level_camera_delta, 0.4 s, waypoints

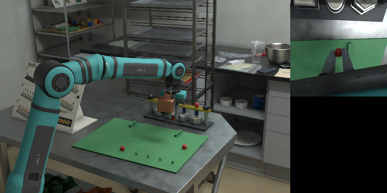R 106 717 1674, 0 100 1, 95 0 -31, 17. Camera 799, -1 35 94, 100 3 0

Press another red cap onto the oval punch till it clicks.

R532428560500501500483
